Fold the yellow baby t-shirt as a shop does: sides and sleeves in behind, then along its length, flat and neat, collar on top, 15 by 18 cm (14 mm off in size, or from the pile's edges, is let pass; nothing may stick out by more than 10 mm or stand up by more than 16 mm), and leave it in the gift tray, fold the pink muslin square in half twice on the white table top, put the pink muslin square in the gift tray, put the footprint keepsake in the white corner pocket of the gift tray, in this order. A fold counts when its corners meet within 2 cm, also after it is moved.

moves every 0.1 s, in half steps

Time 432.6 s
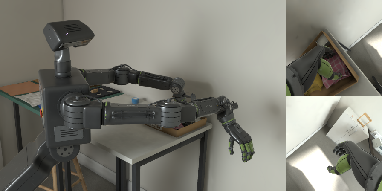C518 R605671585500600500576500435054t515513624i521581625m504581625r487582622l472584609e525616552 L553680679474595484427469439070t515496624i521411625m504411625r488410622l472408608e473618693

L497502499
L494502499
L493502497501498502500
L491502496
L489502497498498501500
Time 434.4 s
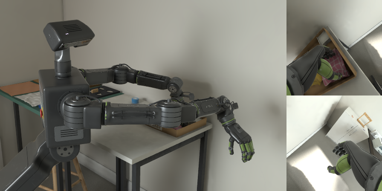C518 R605671585500600500576500435054t515513624i521581625m504581625r487582622l472584609e525616552 L550679677474595483431469435070t515496624i521411625m504411625r488410622l472408608e472618695

L497482499i500499500
L498482501501500502500
L500486504504502502500
L504488507504504502500
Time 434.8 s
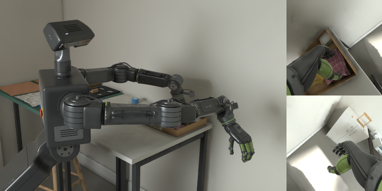C518 R605671585500600500576500435054t515513624i521581625m504581625r487582622l472584609e525616552 L550676678473595484430469435070t515496624i521410625m504411625r488410622l472408608e472616695

L506490510504506502500
L506492513504506502500
L506494513
L504496510501502502500
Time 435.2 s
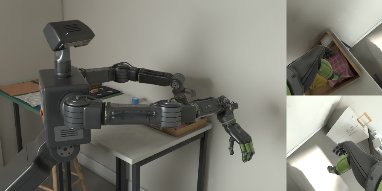C518 R605671585500600500576500435054t515513624i521581625m504581625r487582622l472584609e525616552 L551675681471595487429469437070t515496624i521410625m504411625r488410622l472408608e473616694

L501496506
hold
hold
hold
L499500498503500501500
